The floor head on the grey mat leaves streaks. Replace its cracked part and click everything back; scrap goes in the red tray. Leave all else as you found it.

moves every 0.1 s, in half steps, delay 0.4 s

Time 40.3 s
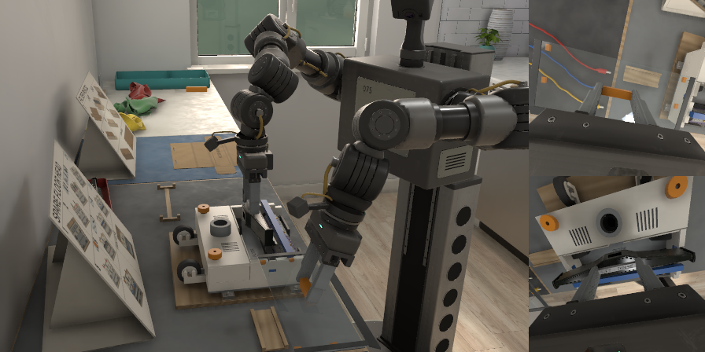C521 R496627528501600496480504598063e505546594 L521627446466594493480499598049e604556463

R498506501
R498514501
R500520503
R500520503
R500518503
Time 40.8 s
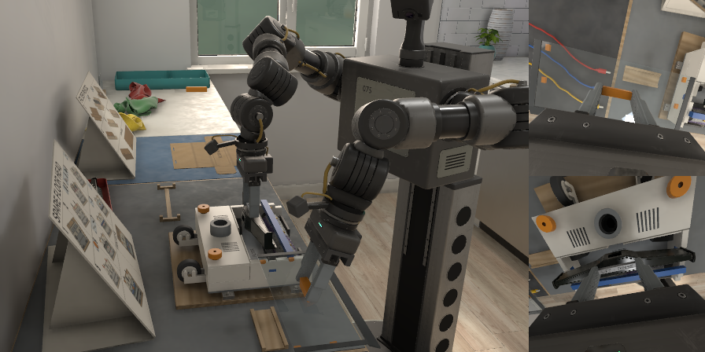C521 R496628528501600495480505598063e504546594 L521627447466594493480500598049e604556463

R500518503
R500524500503500500500
R502528499507500502500
R502532496507500502500
R500530497504500502500
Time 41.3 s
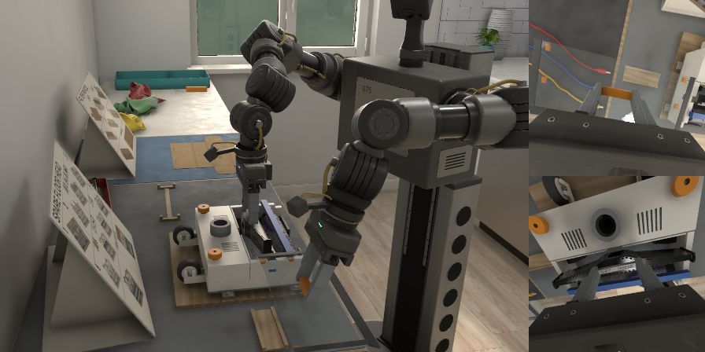C521 R496633529501600495480505598063e503549594 L521627447466594493480500598049e604556463

R500530500503500500500
R500530503
R501528502
R500524500
R500514500
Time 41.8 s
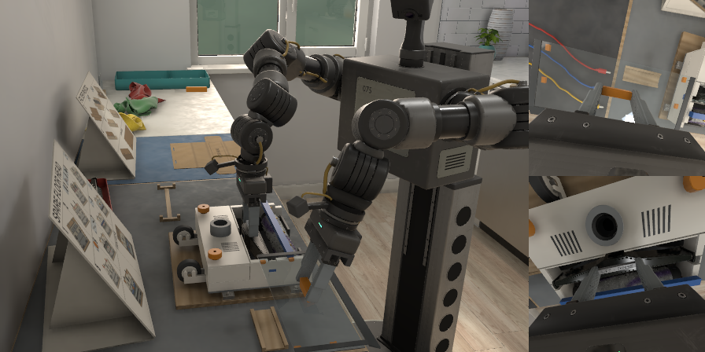C521 R496640528500600499480501598063e505554590 L521627447466594493480499598049e604556463

hold
hold
R500502503500500500517
hold
hold
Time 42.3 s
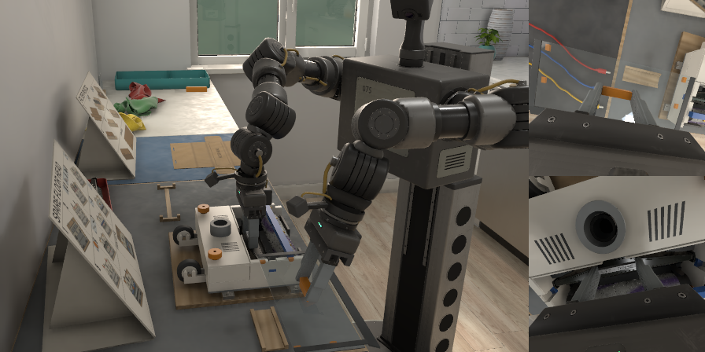C521 R496646528500600500480500598063e505558588 L521627447466594493480500598049e604556463

hold
R500494497
R500478500
R500458500500498500460
R501440502498496501460
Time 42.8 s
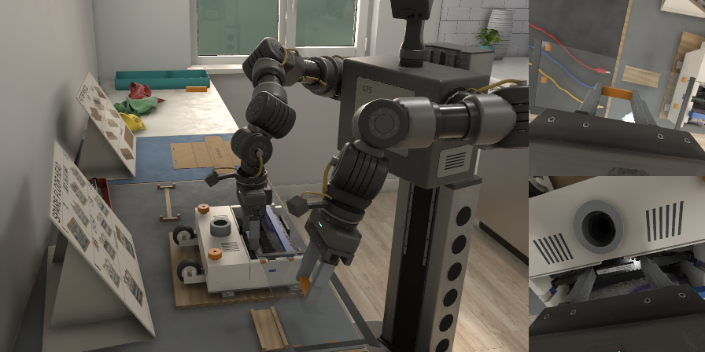C521 R496646529500600500480500598080e505558589 L521627447466594493480500598049e604556463

R504442502497486503460
R508458504497474505460
R508478504497466505472
R510486502495462507500e502468514
R510490502495462507500
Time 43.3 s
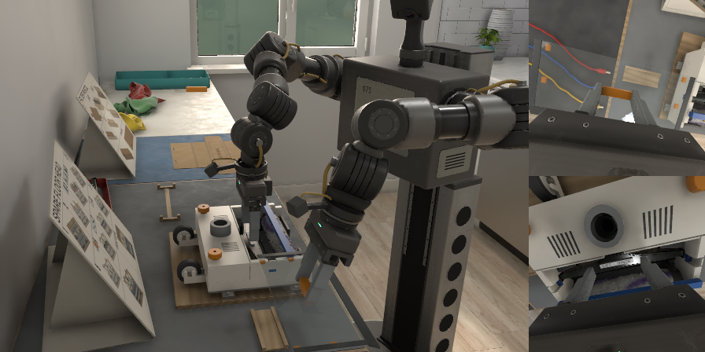C521 R496639528500600500478500598079e506553590 L520627447466594493480500598049e604556463

R511492504495462507500
R511494504495460507500
R511494504494460508500
R511494504495462507500
R511494504494462505500
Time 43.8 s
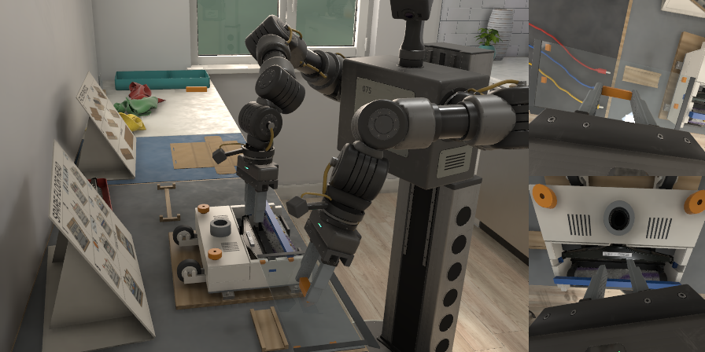C521 R498633529495600495452502587036e506545593 L521627447466594493480500598049e604556463

R511494501494460505500
R513496503493462504500
R513496503493462504500
R513494503491462505500
R513494503493462504500
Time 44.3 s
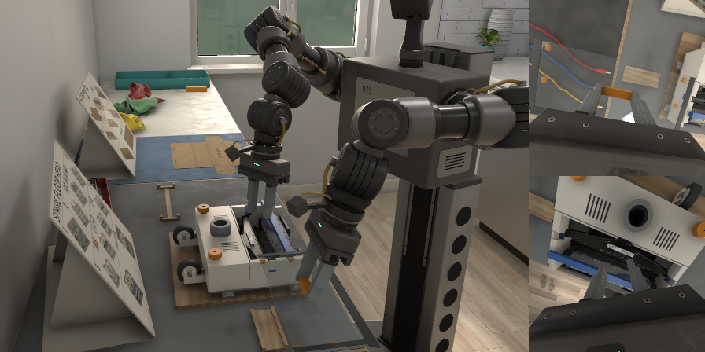C521 R501631529492599488424502565036e505540597 L521627447466594493480500598049e604556463

R515494503491460502500
R514494501491460502500
R514496501491460502500e488488520
R513498503491462502500e490490519
R514498504490462501500e485494520
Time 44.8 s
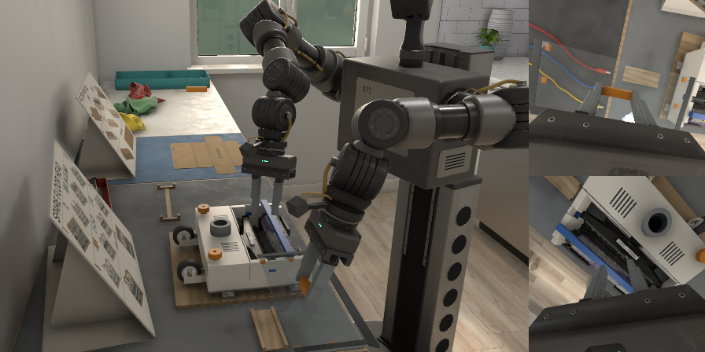C521 R504630530494598479407501536036e502536602 L521627447466594493480500598049e604556463

R514502504492462499500
R513504503493464501500
R510514502493472501500
R508522501496482501500
R504524502
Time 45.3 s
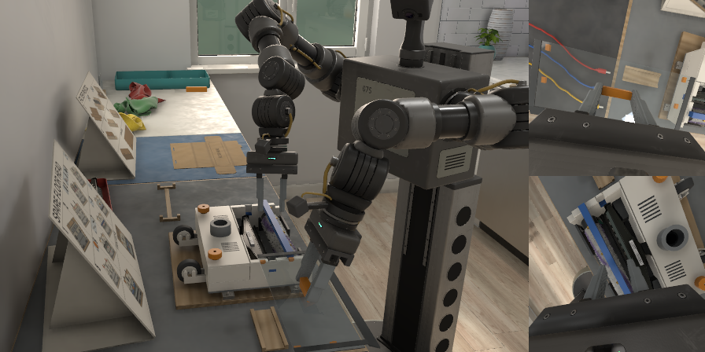C521 R508629530501595470400501501036e499534607 L521627447466594493480500598049e604556463

R501512502500496500500
hold
hold
hold
R500514500500502500494
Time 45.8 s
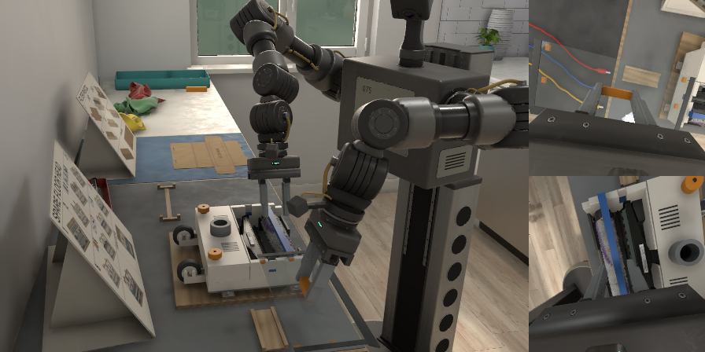C521 R510633530507594467402500480036e496536608 L521627447466594493480500598049e604556463

R500526500
R501528502
R500522500
hold
R501504502
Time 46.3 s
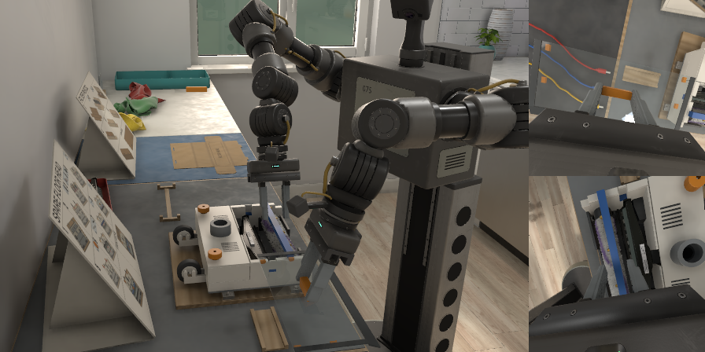C521 R510635531507594467402500480036e495537608 L521627447466594493480500598049e604556463

hold
R501500502500500500470
hold
hold
hold
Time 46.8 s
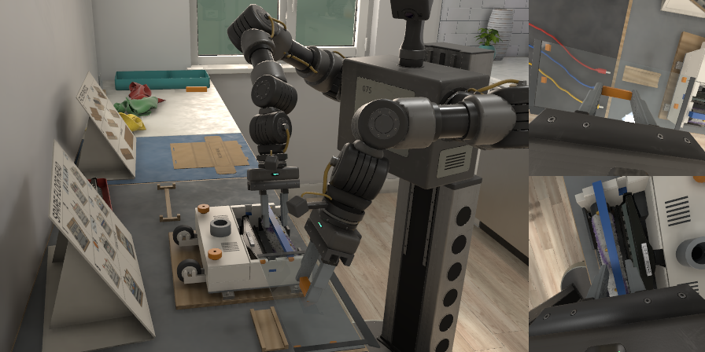C521 R510639531507594467402500480030e494540607 L521627447466594493480500598049e604556463

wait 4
R494486500
R487474497
R468476493
R454490492
R457508492
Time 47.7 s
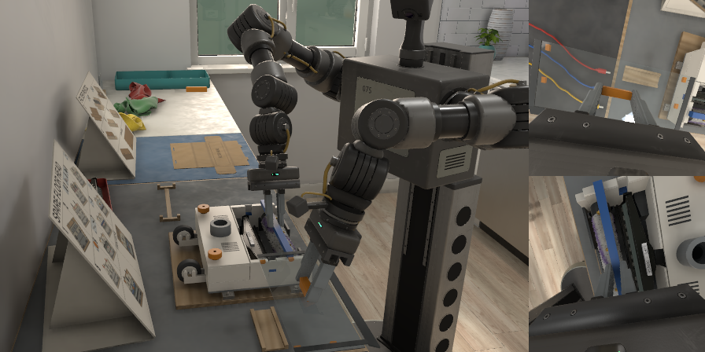C521 R510639531507594467402500480013e494540607 L521627447466594493480500598049e604556463

R472518495
R487516497
hold
hold
hold
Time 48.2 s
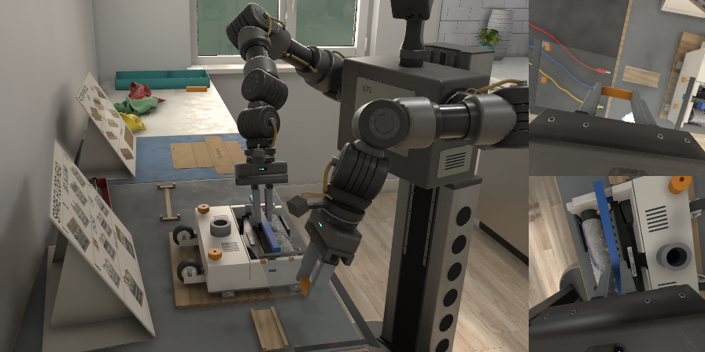C521 R502636529507594467402500480013e493540608 L521627447466594493480500598049e604556463

hold
R500508500
R501516502
R501522502
R501522502
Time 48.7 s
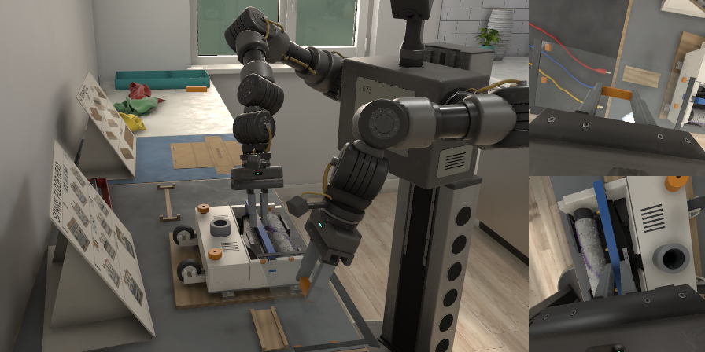C521 R501638529507594467402500480013e493542608 L521627447466594493480500598049e604556463

R500522500
R500522500
R500520500
R501526502
hold
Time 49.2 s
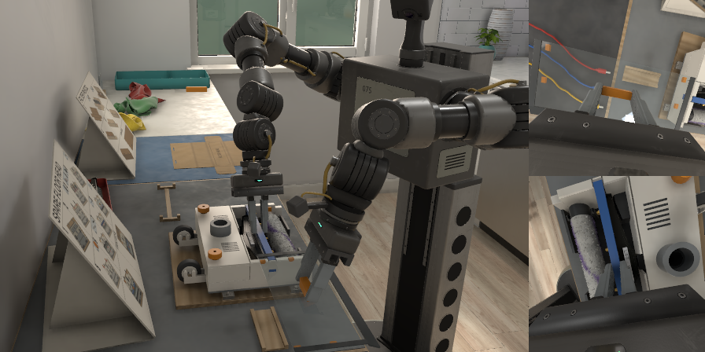C521 R501643529507594467402500480013e492545607 L521627447466594493480500598049e604556463

hold
R500518500e491516502
R500510500e491514502
R500502500
R500494500
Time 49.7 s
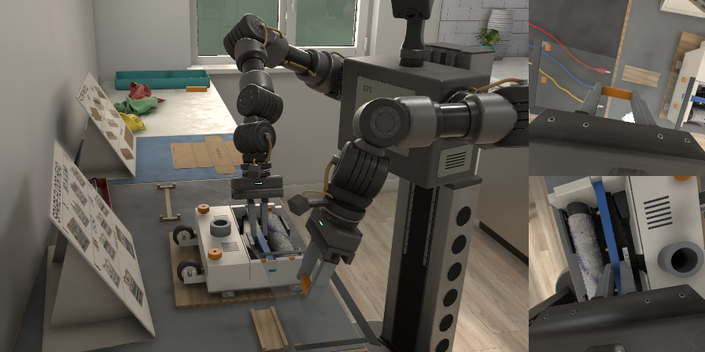C521 R501644528507594466402500480013e491546606 L521627447466594493480500598049e604556463

hold
hold
hold
R500494500500500500517
hold
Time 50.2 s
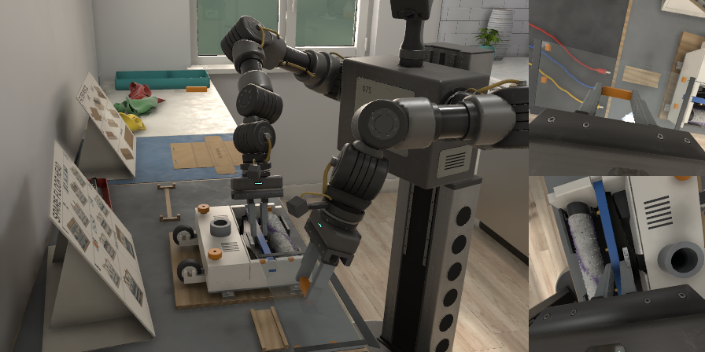C521 R501644528507594466402500480013e490547607 L520627447466594493480500598049e604556463

hold
hold
R500492503 L499500508
R500478503 L495498522
R501454504500500500530 L490498545
R499432508 L487496568
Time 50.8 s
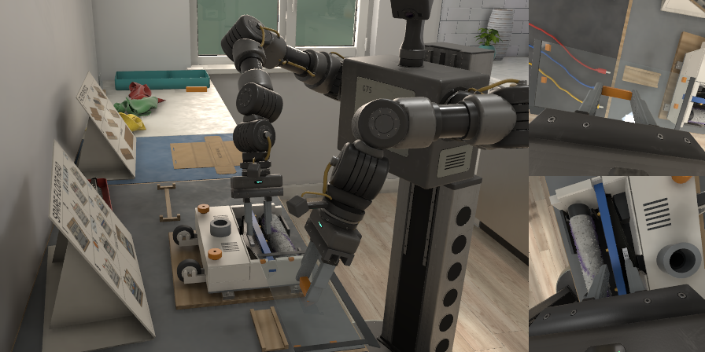C521 R501643528507594466402500480030e490547607 L521627447466594493480500598049e604556463

R495418525 L484496589e484488509
R490422550 L481496599e476484512
R485436575 L478496605e468486514
R482456594 L478496607e460486518
R480472603 L478498607e453486521
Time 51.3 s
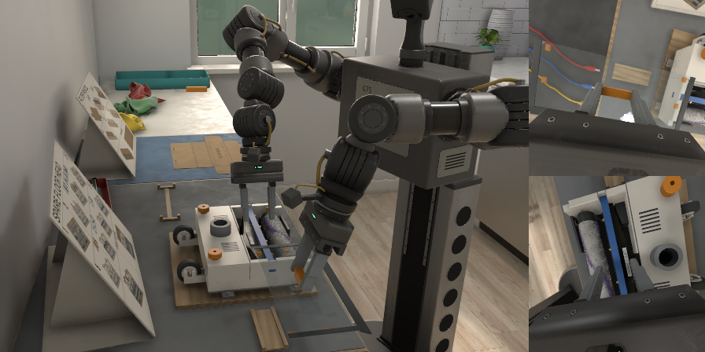C521 R500632529507594466402500480054e491541610 L518627457466594493479500598049e603555463

R478480605 L478498607e448486525
R478480605 L478498607e446482529
R479480606 L479498606
R479480606 L479496606
R479480606e497486605 L479496606
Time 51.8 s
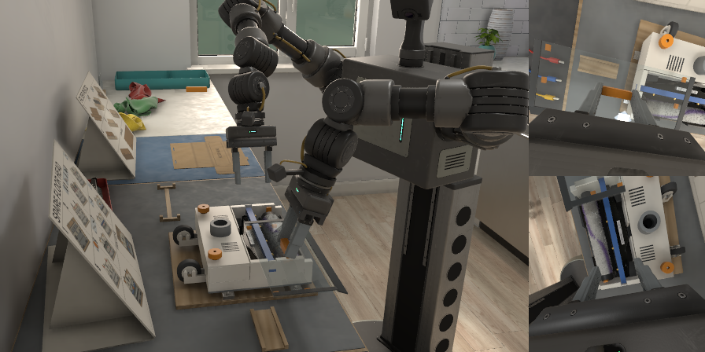C521 R496619550507594466402500480060e487529630 L513626484466594493479500598049e594552467

R480480600e502488602 L479498606
R482482594e503498597 L479498606
R485486578e495514585 L483508595
R488490557e493518563 L485526573
R493494532 L490540545
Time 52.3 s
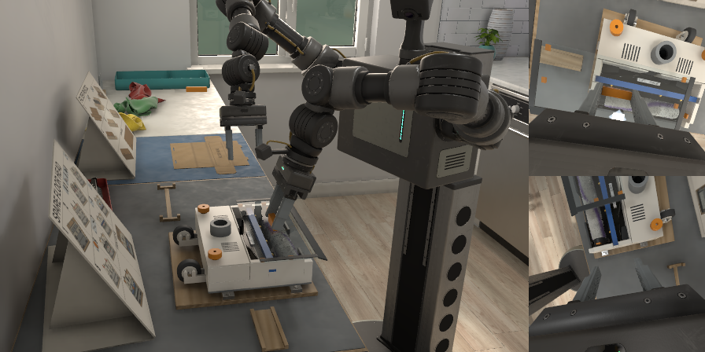C521 R491614577507594466402500480060e483525657 L507626511466594493479500598049e578547477

L495542519
R502498499 L501530504
hold
hold
hold
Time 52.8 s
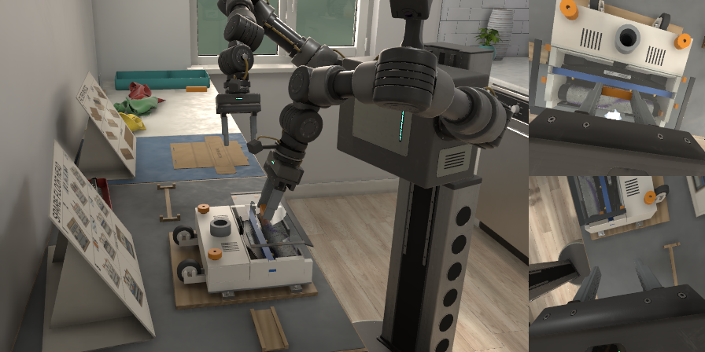C521 R487611593507594466402500480060e483527676 L503632530466594493480500598049e563547489

hold
R500500500
hold
L502500499
hold
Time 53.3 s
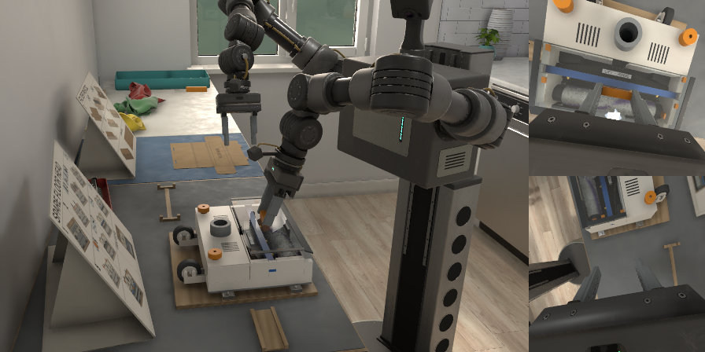C521 R487611592507594466402500480060e483527676 L503634530466594493480500598049e562550489

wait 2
L502508499
L502516499
L500520500
L500520500
L500522500
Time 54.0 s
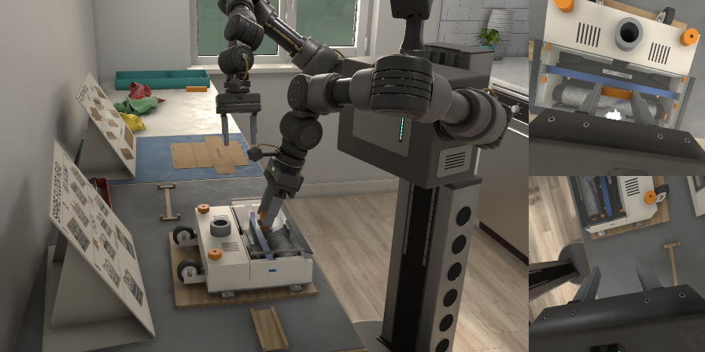C521 R487611592507594466402500480060e483527677 L503635530466594493480500598049e562550489

L500524500
L502526499
L500522500
L500516500502500499500
L502508499
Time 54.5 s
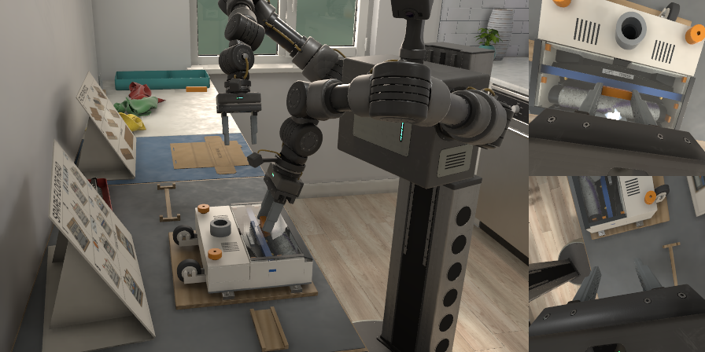C521 R488611593507594466402500480060e483527677 L503638530466594493480500598049e561553489

L502500499
L500494500
L500492500
hold
hold
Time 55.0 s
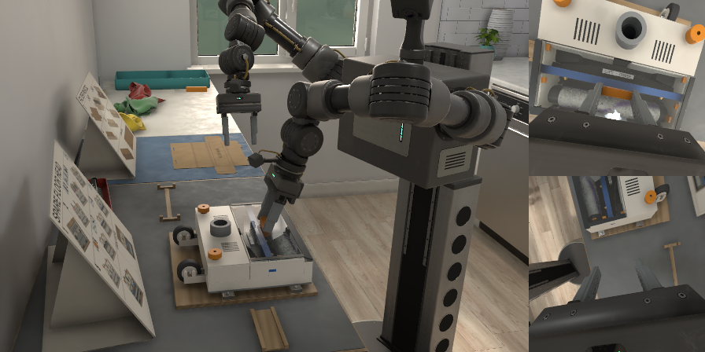C521 R488611593507594466402500480060e483527677 L503638530465593493480500598049e561553488

L500492500502500499518
hold
hold
L503498500
L502500499
L500488500
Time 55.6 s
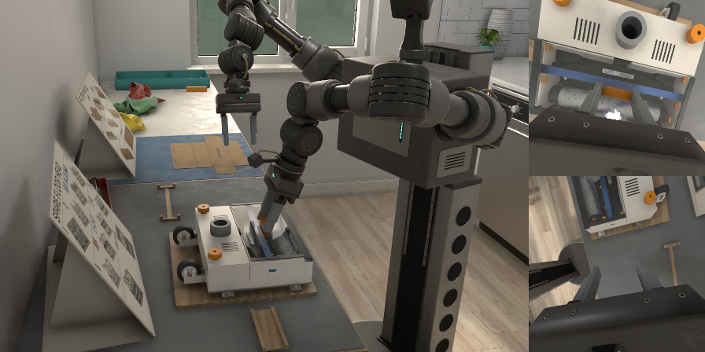C521 R487611592507594466402500480060e483527677 L503638530466594493480500598052e561553489

L500470500500500500507
L504446499e518458506
L510426494e528446502
L526420478e547448487
L542424462e566440479
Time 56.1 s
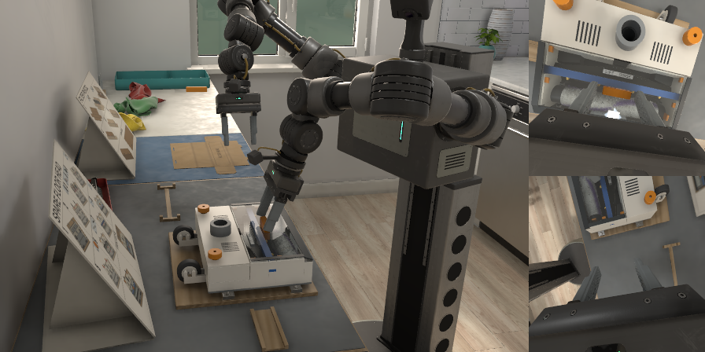C521 R487611592507594466402500480060e483527677 L503635530466594494480499598074e562552488

L558436448e585440470
L567448443e593454464
L567458443
L558464448
L543472461
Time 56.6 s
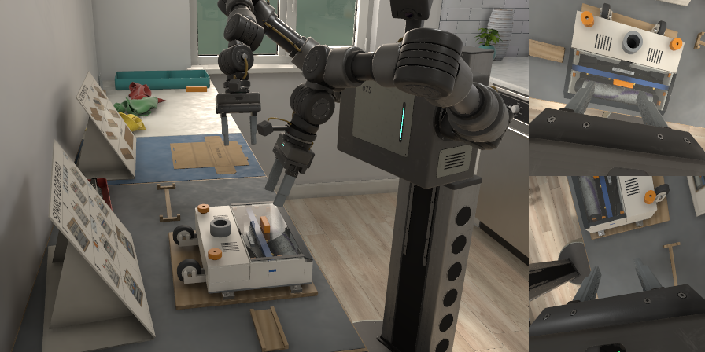C521 R487611592507594466402500480060e483527677 L509617524465594494480499598074e571539486

L531482474
L514490488
hold
L500500500
hold
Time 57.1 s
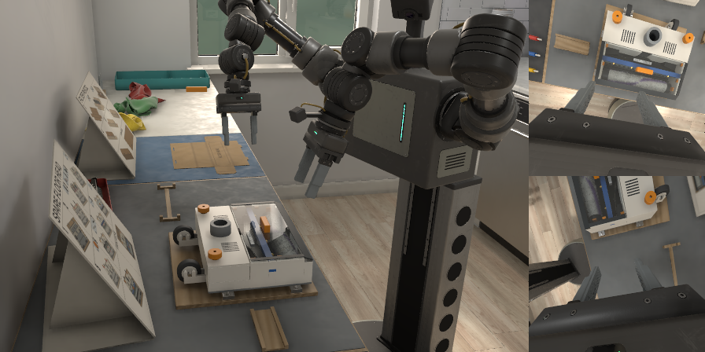C521 R488611592507594466402500480060e483527677 L524608512465594494480499598074e592533478

hold
hold
hold
hold
hold
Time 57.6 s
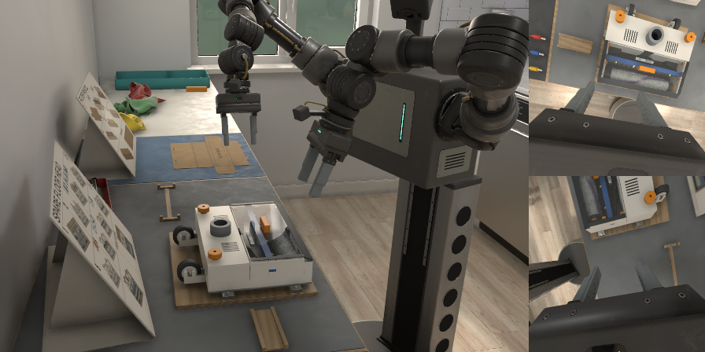C521 R487611592507594466402500480060e483527677 L525607511466594494480499598074e595533477

hold
hold
hold
hold
hold
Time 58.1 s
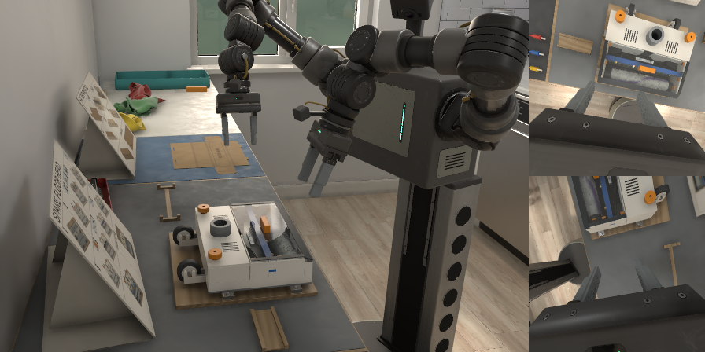C521 R487611592507594466402500480060e483527677 L525607511466594494480499598074e595533477

done
